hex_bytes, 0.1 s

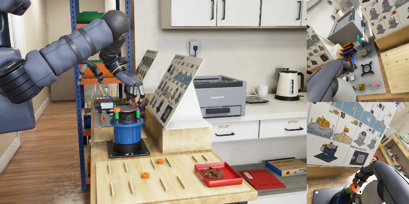R -81 254 1237, 3 100 -1, 91 -3 -42, 18, tips 14 29 124, 24 63 125, 6 61 125, -10 43 56, -22 42 50. L -320 205 1514, 0 100 0, -85 0 -53, 96, tips 15 12 123, 21 -106 124, 4 -106 125, -13 -107 122, -28 -104 102. Base. Camera 446, 0 20 98, 100 1 0

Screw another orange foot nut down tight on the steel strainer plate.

8008008007FE7E4AC5F87800800800800800800800800800800800800800800800800800800800800800000800800800800800800800800800800800800800800800800800800
